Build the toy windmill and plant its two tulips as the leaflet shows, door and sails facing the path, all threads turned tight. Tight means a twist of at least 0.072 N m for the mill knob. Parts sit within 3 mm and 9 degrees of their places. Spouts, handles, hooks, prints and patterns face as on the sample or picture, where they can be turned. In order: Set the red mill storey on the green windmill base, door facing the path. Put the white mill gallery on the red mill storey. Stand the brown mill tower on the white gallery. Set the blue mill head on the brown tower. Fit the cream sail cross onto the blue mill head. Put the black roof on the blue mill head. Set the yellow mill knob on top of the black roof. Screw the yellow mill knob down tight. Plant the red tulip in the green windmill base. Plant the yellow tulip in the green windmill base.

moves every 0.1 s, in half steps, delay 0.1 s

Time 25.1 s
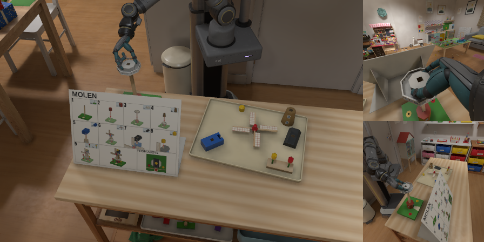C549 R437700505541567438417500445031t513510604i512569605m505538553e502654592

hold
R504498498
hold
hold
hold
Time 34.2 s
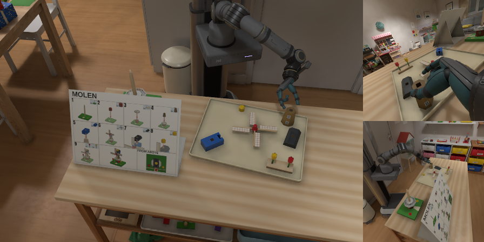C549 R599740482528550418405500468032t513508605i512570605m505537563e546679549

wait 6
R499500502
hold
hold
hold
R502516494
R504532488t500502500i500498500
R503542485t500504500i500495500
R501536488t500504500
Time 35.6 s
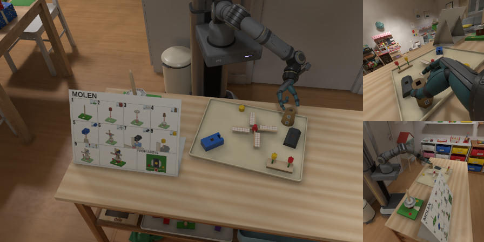C549 R599743482528550418405500468032t513509605i513570605m505537563e547680549

R500522493t500504500i500495500
Rt500504500i500495500
Rt500504500i500494500
Rt500504500i500499500
Rt500504499i501495499
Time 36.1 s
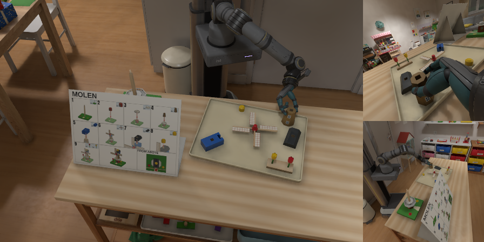C549 R599748480528550418405500468023t513514605i512563606m505537563e549684548

R498496499t500510498i501489498m500500498
R498480499t501515497i502483496m500500497
R495460497t501516497
R483438493t501517497i502483496m500500497
R466424486500498500500
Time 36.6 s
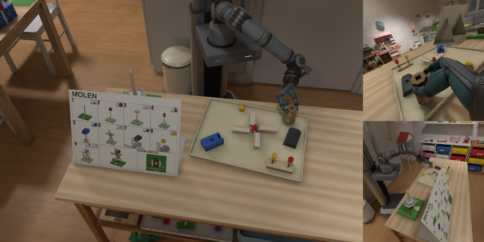C549 R599743480528550418405500468021t513515604i513561605m505537560e548682548

R442416481m500500497e438442525
R420414478500496500500t502518496
R405420479500496500500
R396428480500494500500m500500498
R390436483
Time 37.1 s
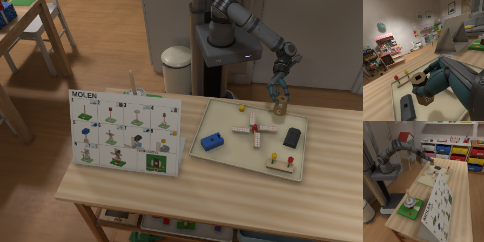C549 R584725476530550419406500465021t513515604i513561605m505537556e534668555

R384444486500496500500e430448568
R380450489500494500500m500500498e436452572
R379454490e444456575
R380456493499494502500e457458577
R377460496m500501499e467464577
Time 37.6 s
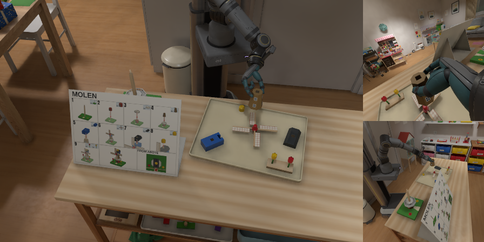C549 R557713473533550420408500462021t513515604i513561605m505537554e519656571

R376462498500496500500e477468577
R377464501500496500500e483474572
R377466503500494500500e488478565
R376468505500494500500e488484558
R375468507500494500500e488490551
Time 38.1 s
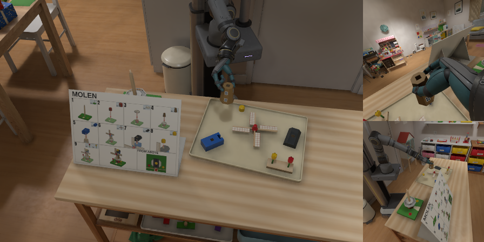C549 R526704473537550422410500457022t513515604i513561605m505538553e513648590

R374468508500496500500e483496544
R376468512500496500500e481500538
R376468515500496500500e478504534
R377470518500494500500e479506527
R377468521500494500500e481506520
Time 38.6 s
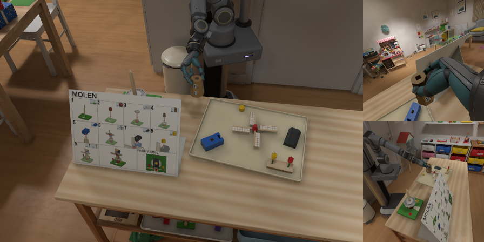C549 R501697476540550423411500454022t513515604i513561605m505538553e510648598

R378468523500494500500e482506514
R380470527e481508509
R380470530500496500500
R382470534500494500500
R383470540
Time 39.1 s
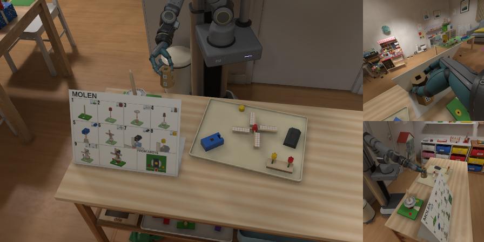C549 R473690483543550425413500450022t513515604i513561605m505538553e506649601

R384472545500496500500
R388474553500496500500
R394480559500494500500
R404494566t503517497
R418508567500496500500
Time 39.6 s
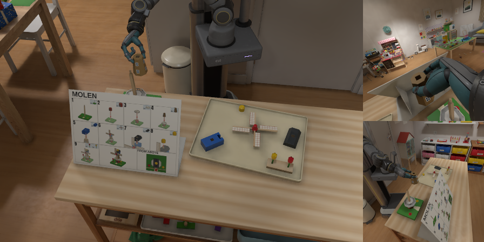C549 R447685495547550427416500446022t513515604i513561605m505538553e499654602

R442522554
R466528537
R484520518
hold
hold
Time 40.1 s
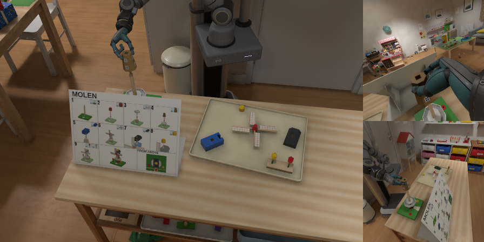C549 R437689505548550428417500445022t514515605i513561605m505538553e493658606

R501500498
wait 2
R501500498500498500500
hold
Rt500517496
hold
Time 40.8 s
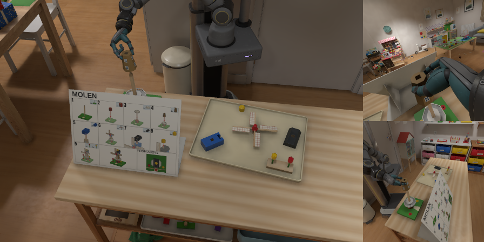C549 R436689505548550428417500444022t514515605i513561605m505538553e493659606

hold
R501498498
R501500498
R502506497500502503500
R503514495499502504500
R503524495
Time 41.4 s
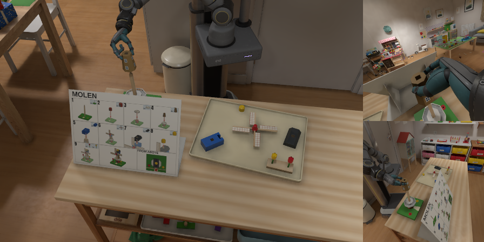C549 R437690505548550428417500445022t513515605i513561605m505538553e493659607

R502530497
R500534497
R501536498
R501544498
R500552500
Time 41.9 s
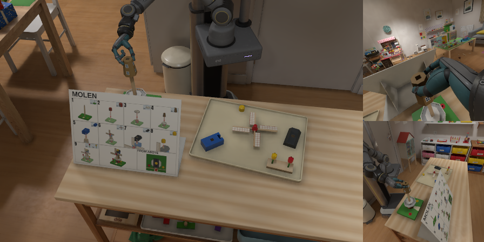C549 R437696504547550428417498445022t513515605i513561605m505538553e491661608

R500564500
R500574500
R501580498
R501580498
R501572498
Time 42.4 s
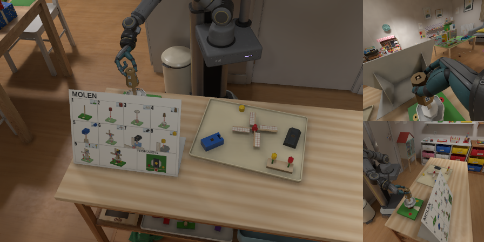C549 R437711504547550427417498445022t513515605i513561605m505538553e485667610

R501560498
R501544498
R501530498t501513497i501487497
R501516498t500504499i500496499
Rt500499500i500501500
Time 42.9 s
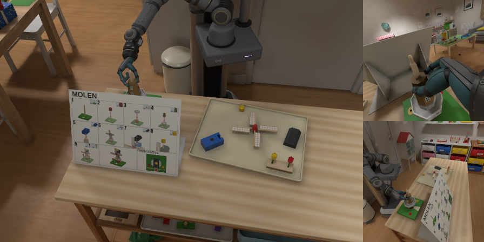C549 R437725504547550427417499445022t513515604i512561605m505538553e480675611

Rt500499500i501501500
Rt500499500i500502500
Rt500498500i500502500
Rt500495500i500506500m500500501
R500500500m500499505
Rt499498500m500498506
Ri500501500m500499506
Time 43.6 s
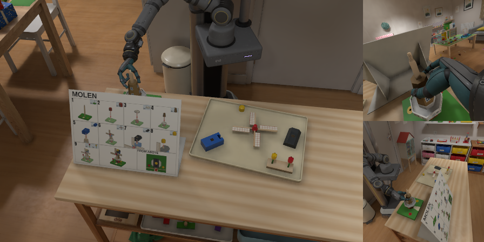C549 R437725504547550428417498445031t513509604i512568605m505537554e480675611

Rt500501500m500500505
hold
hold
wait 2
R504500498
hold
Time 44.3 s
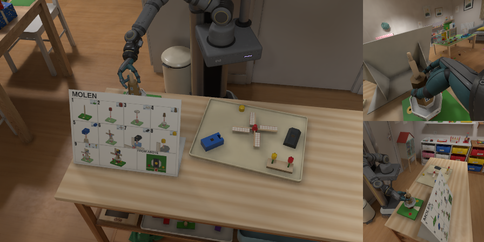C549 R436725504547550427417498445030t513510604i513569605m505536562e480675612

hold
hold
R499478502
R495454507
R494424508
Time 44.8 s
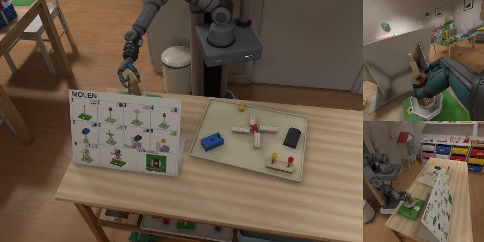C549 R437723505547550427416499445030t513510604i513569605m505536562e480675612

R496402509
R498384506
R499376504
R499374502
R499374502
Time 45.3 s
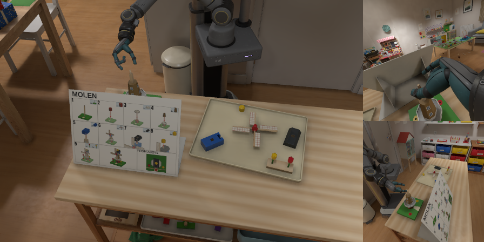C549 R436699507547551427416498445030t513510604i513569605m505536562e489663609

R500380500
R500390500
R501412498
R501436498
R501464498
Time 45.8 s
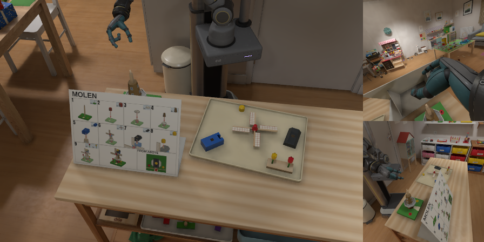C549 R435675507547551428417499445030t513510604i513569605m505536562e496656605

hold
hold
hold
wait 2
B502499496
B510497484
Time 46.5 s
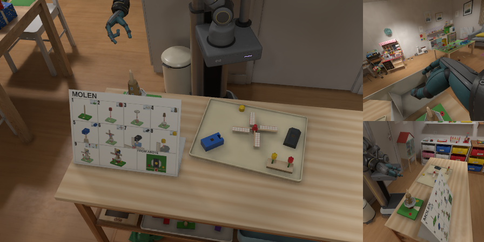C549 R435672507547550427416498445030t513510604i513569605m505536562e497655604

R500500497 B520493467
B529489452
B535486441
B538485434
B538485433
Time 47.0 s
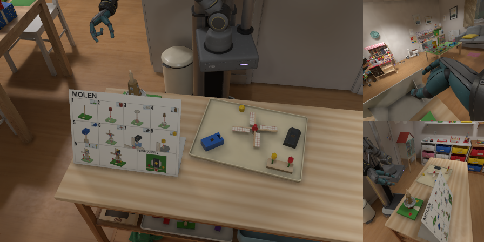C549 R415672510535550421409498459030t513510604i513569605m505536562e492655597

B535486439
B530488449
B522492462
B512496478
hold
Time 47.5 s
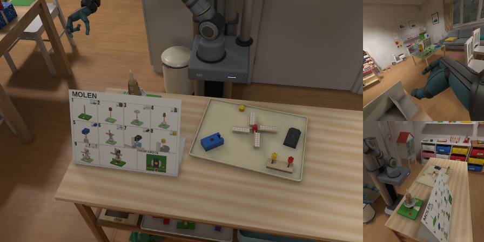C549 R392672518519551416403499477030t513510604i513569605m505536562e483655589

hold
hold
hold
hold
R518506488500498500500t500496500i500504500
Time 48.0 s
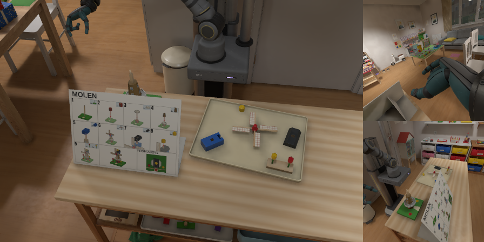C549 R392672519519550416403498478030t513510604i513569605m505536562e483655588

R538514478502496501500
R563526464506488502500
R579534455509478501500
R588542449512468504500
R592544447514462505500
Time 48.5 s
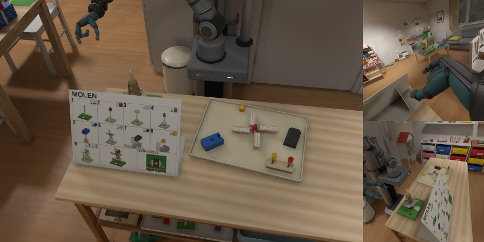C549 R403677512526554419405498469036t513506604i512573605m505536562e488652588

R593548446515460506500
R594548444514458508500
R594550444514458508500
R594552444513458509500
R594552444513460509500
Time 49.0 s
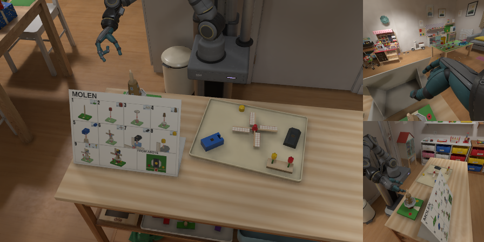C549 R425688500545564438420498440036t513506604i512573605m505536562e491650587

R594552444512460511500e493504490
R597552444512460511500
R595554445511460513500
R595554445509458511500
R594554444508458513500
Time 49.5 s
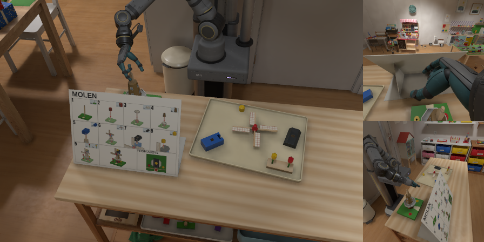C549 R448701488555573460443499418036t513506604i512573605m505536562e490650583

R594556444508460513500
R594556444507460515500
R595556445507460515500
R595556445504460515500
R593558446504460515500
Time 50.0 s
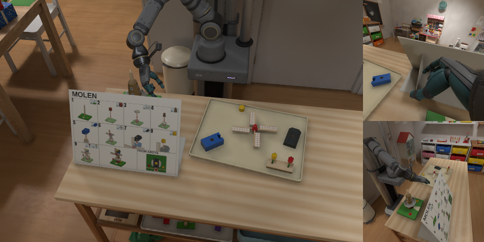C549 R470714476556581483473499404036t513506604i512573605m505536562e485653576

R593558446504460515500
R592558447501460516500
R593558448501460516500
R592560450498460516500
R590560449498460516500
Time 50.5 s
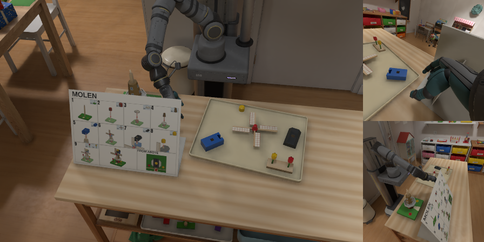C549 R491728465548588502505500400036t513506604i512573605m505536562e481659562

R589562451497460515500
R588560452497460515500
R583560456495464514500
R575556460496468512500
R558548467496476509500
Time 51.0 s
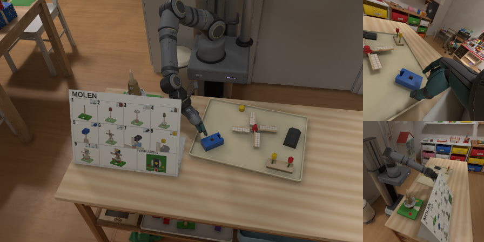C549 R510743454535593513536500407036t513506604i512573605m505536562e482668545

R541538477498486506500
R521522488498494503500
hold
R501500498
hold
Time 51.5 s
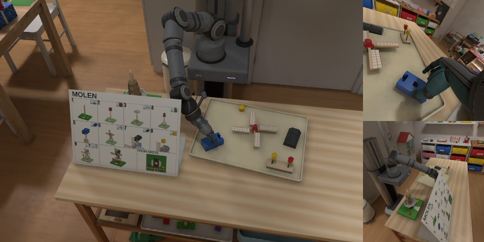C549 R517749450530594515544500410036t513506604i512573605m505536562e484674537

hold
hold
hold
R499500502
R498500503
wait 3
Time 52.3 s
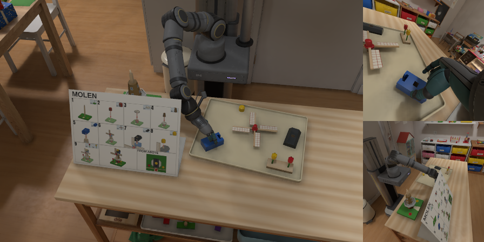C549 R517749450530594515544500410036t513506604i512573605m505536562e484674537

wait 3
R499516502
R500532503501500498500t500503500i500497500
R502540504t500506500i500495500
R502534501i500495500
R502520501t500505500i500495500
Rt500504500i500495500
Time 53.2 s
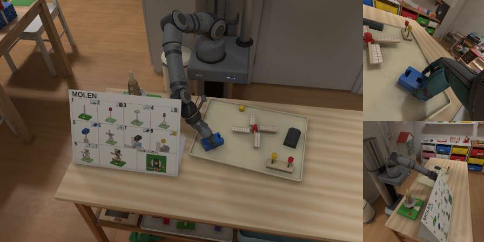C549 R517755451531594516544500410029t513510604i513569605m505536562e483677535

Ri500495500
Ri500497500
Rt500509499i501491499m500500498
R500496500t501516497i502485497m500500497
R502482501t501516497i502484497
R502460501500502500500t501518497i502483497m500500497
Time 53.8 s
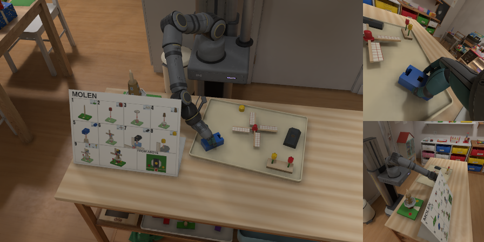C549 R518756451531594516544500410025t513513604i513565605m505536560e483677535

R503434502500508500500
R504414505500516500500m500500497
R504404508500528500500
R501402508500536500500
R497404508500542500500m500500498
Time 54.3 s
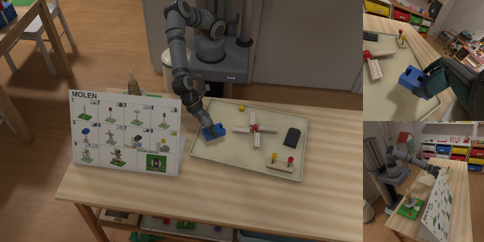C549 R519737452533594510529500404024t513514604i513565605m505536556e488663543

R493406507500544500500
R488408506500544500500
R483410507500544500500t502517497m500501498
R474412509500544500500
R469412510500544500500
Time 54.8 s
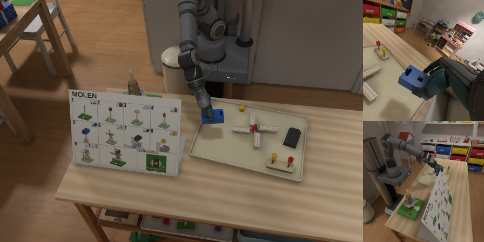C549 R516718453534594499498500400025t513514604i513565605m505537553e500651553

R463414511500544500500
R459416513500544500500
R451420514500544500500
R444424517500544500500
R436428521500544500500
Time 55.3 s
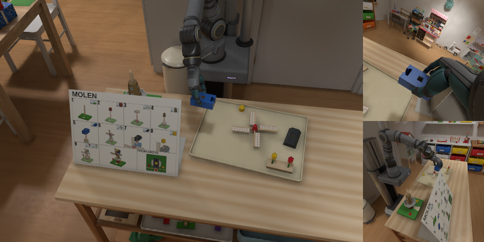C549 R505697456531594486460500408025t513514605i513565605m505537553e514643564

R428430525500544500500
R422436530500544500500
R414442535500544500500
R408450540502544501500
R401458545502544501500
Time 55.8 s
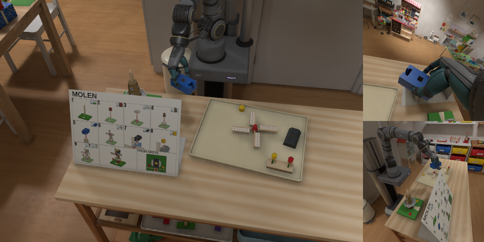C549 R489684462526594477433500425025t513514605i513565605m505537553e518642568

R397468552500544500500
R394476559500544500500
R394488567500544500500
R397498572502544501500
R401510577502544501500
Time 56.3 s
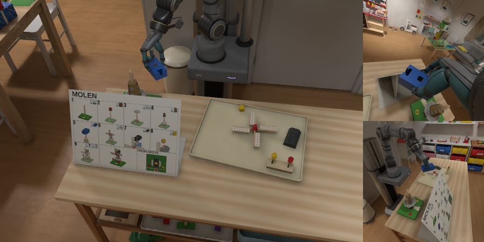C549 R463678477515594469410500456025t513514605i513565605m505537553e520641572

R406518578500546500500
R416530577500544500500
R426538577502544501500
R439546572502544501500
R450550563502544501500
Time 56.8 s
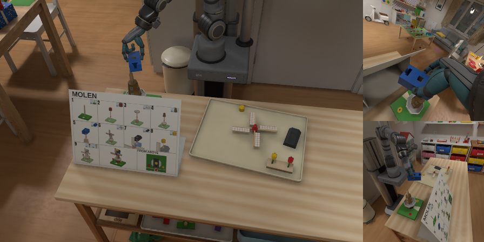C549 R445684493505594466401500487025t513514605i513565605m505537553e521641574

R461552551500542500500
R472550539500538500500
R481548526500530500500
R488542516502520501500
R493526507502512501500
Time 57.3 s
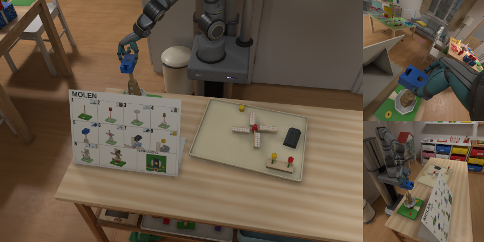C549 R438696503495594466401500516025t513514605i513565605m505537553e521641574

R496512502
hold
hold
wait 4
R502506501498498499500
R503514502500496497500
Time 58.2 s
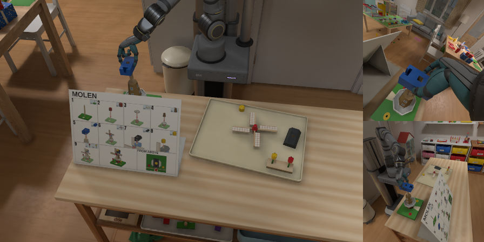C549 R437698504493594467402500520025t513514605i513565605m505537553e520641573

R502522501
R500528500
R501532498
R501534498
R501536498
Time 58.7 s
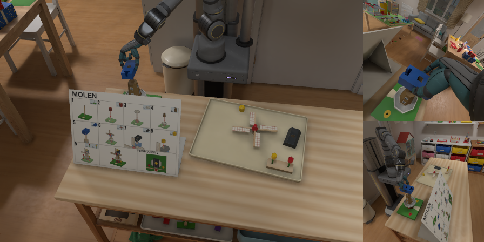C549 R438705504495594466402501518025t513514605i513565605m505537553e519641573

R498540499
R498542499
R500542500
R500534500
R500526500t502513498i501487498
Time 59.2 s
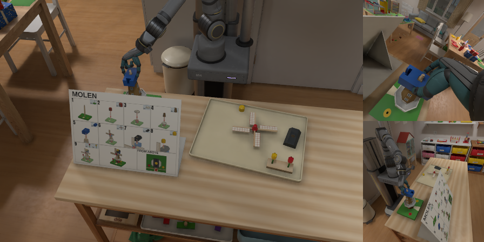C549 R438713504495594467402501518025t513514605i513565605m505537553e517642571

R500516497t501504500i500496500
Rt500499500i500501500
Rt499499500i500501500
R500500500t499498500i500502500
Ri500502500
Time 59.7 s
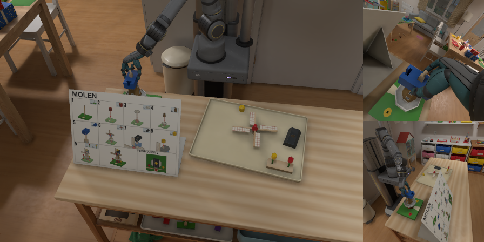C549 R438716504495594466402501518028t513512605i513567606m505537553e515642571

Rt500496500i500504500
Ri500503500m500500502
Rt500498500m500500505
Rm500498506
Rm500499506
Rm500500505
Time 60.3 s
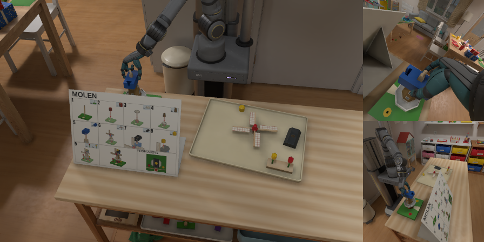C549 R438716504495594466402501518033t513508605i513570606m505536558e516642571

hold
hold
R499480502
R499458504498500499500
R503434495496498499500
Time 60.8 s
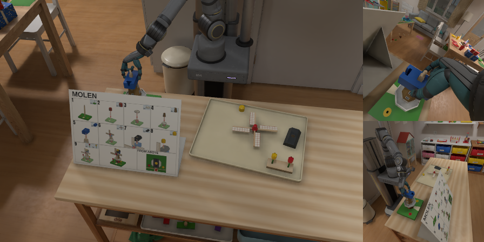C549 R438715505495594467402501518033t513508605i513570606m505537562e516642571

R511424478491494496500
R527426448486486492500
R542434424479482488500t500502500i500499500
R558448409475478487500t500508500i500493500
R566458404470478486500t500501500i500499500
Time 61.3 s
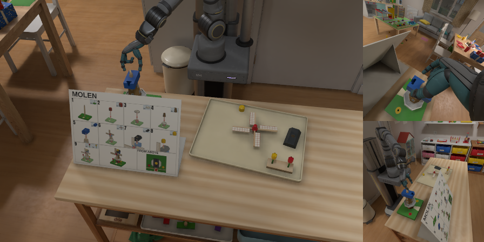C549 R442700497501591458401506511033t513508605i513570606m505537562e520641573

R573466405470476486500t500506499i500495499
R577470405469476485500t500501500i500497500
R582474409469478485500t500504500i500495500
R585474411466480486500t500504500i500496500
R588472415466480486500t500503500
